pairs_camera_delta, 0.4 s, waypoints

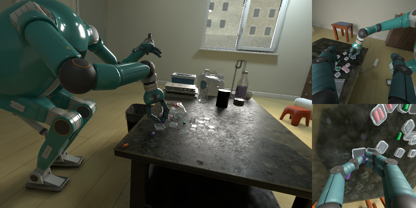R 19 70 786, 26 90 36, 94 -32 13, 2, tips 0 -10 145, 12 9 147, -12 9 146. L -51 -293 987, 0 51 -86, -99 -10 -6, 126, tips 0 75 145, 12 -74 147, -12 -74 147. Camera 337, 7 -95 -29

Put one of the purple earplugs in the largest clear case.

R: position x=+2 y=+11 z=+3 rotation rx=+0.0 ry=-0.5 rz=-0.1 grip=-2 thumb thumb_x=+0 thumb_y=+2 thumb_z=+0 index index_x=+0 index_y=-1 index_z=+0 middle middle_x=+0 middle_y=-2 middle_z=+0
